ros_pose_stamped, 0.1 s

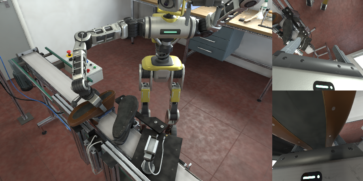R 405 -404 108, -28 28 -92, -71 -71 0, 79. L 343 77 549, 0 0 -100, 0 100 0, 110. Camera 1134 -218 842, -76 2 -65, 2 100 1
right_pose: {position: {x: 0.4047, y: -0.4043, z: 0.1080}, orientation: {x: -0.905, y: 0.373, z: 0.190, w: 0.078}}
right_gripper: {position: 0.0792}
left_pose: {position: {x: 0.3429, y: 0.0769, z: 0.5490}, orientation: {x: 0.000, y: 1.000, z: 0.000, w: 0.000}}
left_gripper: {position: 0.1100}

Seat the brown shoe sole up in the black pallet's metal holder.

right_pose: {position: {x: 0.4047, y: -0.4043, z: 0.1170}, orientation: {x: -0.905, y: 0.374, z: 0.189, w: 0.079}}
right_gripper: {position: 0.0691}
left_pose: {position: {x: 0.3429, y: 0.0770, z: 0.5490}, orientation: {x: 0.000, y: 1.000, z: 0.000, w: 0.000}}
